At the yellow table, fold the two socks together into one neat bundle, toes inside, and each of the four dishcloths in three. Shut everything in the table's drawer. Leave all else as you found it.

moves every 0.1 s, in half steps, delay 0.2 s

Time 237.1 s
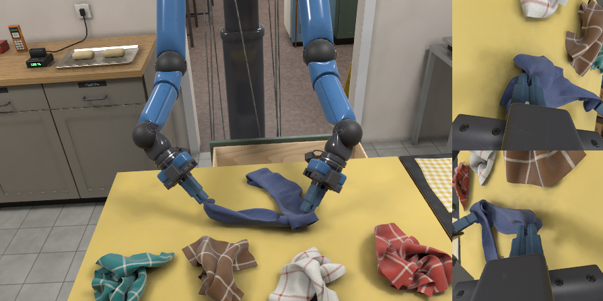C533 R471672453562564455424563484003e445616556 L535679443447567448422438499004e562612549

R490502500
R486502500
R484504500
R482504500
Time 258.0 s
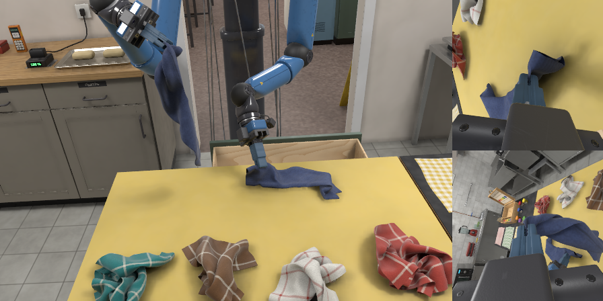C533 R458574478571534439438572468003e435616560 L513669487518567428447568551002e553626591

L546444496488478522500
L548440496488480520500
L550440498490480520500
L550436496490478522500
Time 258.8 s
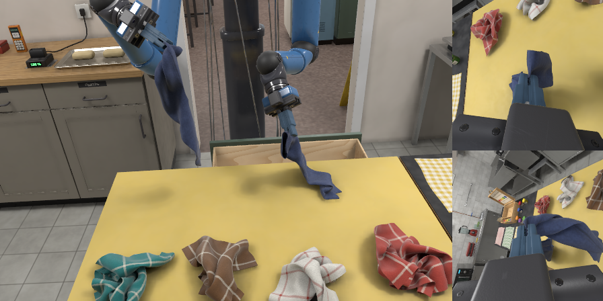C533 R458574478571534439438572468003e435616560 L536642485519562424415549518002e559627599

L558422494488478524500
L560422492486480522500
L560420490486482520500
L558420490488484518500
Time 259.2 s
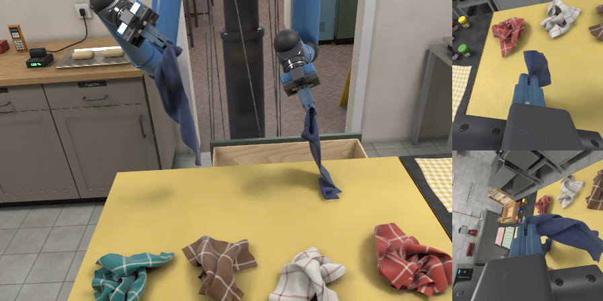C533 R458574478571534439438572468003e435616560 L549625484519558421405533501002e559627598

L556422492488486516500
L556424490488488514500
L554422488488490514500
L554422488488490514500
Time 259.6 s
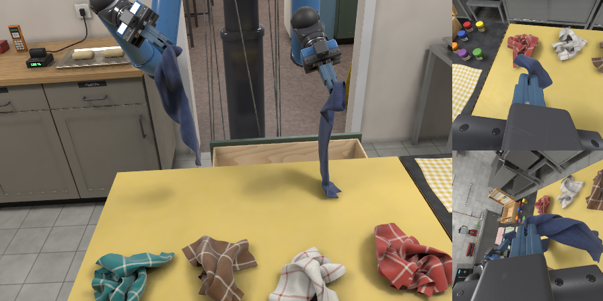C533 R458574478571534439438572468003e435616560 L560610482520554418403521489002e558626594

L554422486488490512500
L554420484488490510500
L554420484488492510500
L554422484488494508500
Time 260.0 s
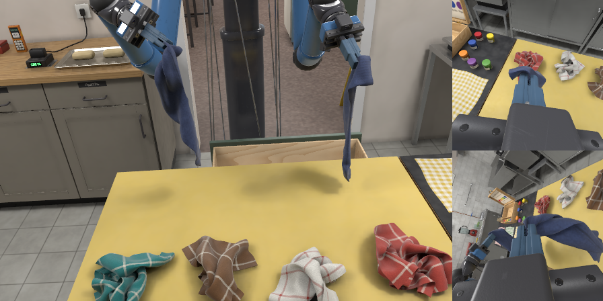C533 R458574478571534439438572468003e435616560 L572592479521548415402509481002e559625582

L552424484488494506500
L540440488490496504500
L526458492494498504500
L514478496496498502500
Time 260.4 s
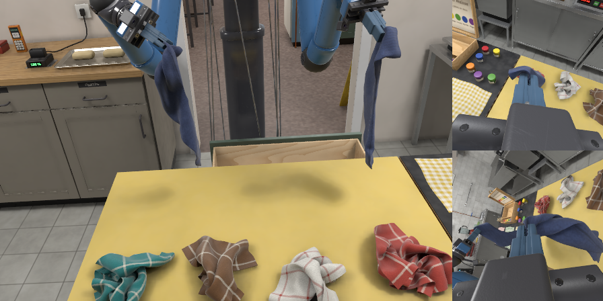C533 R458574478571534439438572468003e435616560 L584574475522542412403501476002e564620564

hold
hold
hold
hold
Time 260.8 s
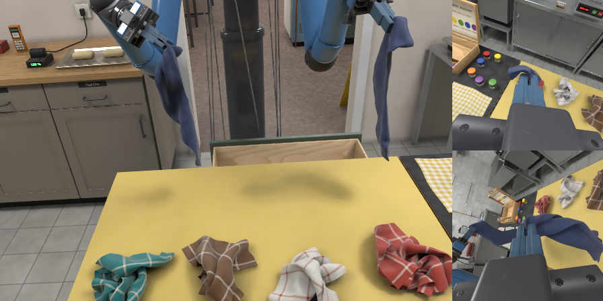C533 R458574478571534439438572468003e435616560 L586572474523540411403500475002e566619562

hold
hold
hold
hold
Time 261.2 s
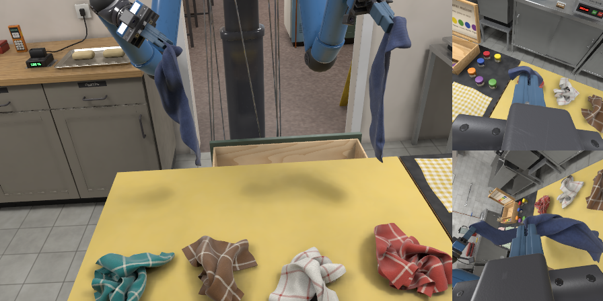C533 R458574478571534439438572468003e435616560 L586572474523540411403500475002e566619562

hold
hold
hold
hold
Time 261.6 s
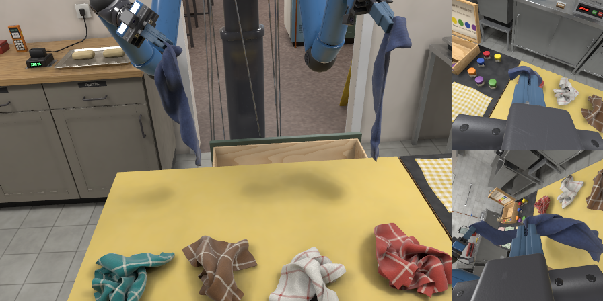C533 R458574478571534439438572468003e435616560 L586572474523540411403500475002e566619562

hold
hold
hold
hold
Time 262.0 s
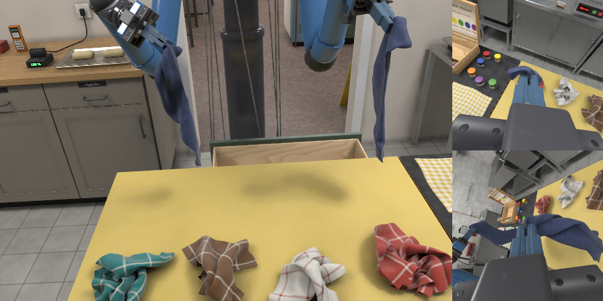C533 R458574478571534439438572468003e435616560 L586572474523540411403500475002e566619562

hold
hold
hold
hold
